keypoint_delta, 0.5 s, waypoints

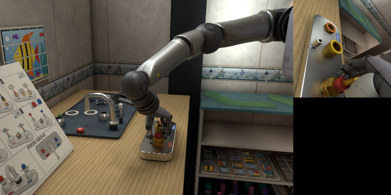R 34 342 726, 0 100 0, 73 0 69, 38, tips 12 14 104, 20 65 105, 5 65 105, -9 34 55. Base. Camera 396, 0 29 96, 100 -1 0

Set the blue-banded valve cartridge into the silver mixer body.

R498446509505500504495500498t501503500i500498500m500499500r500500500 B500500500
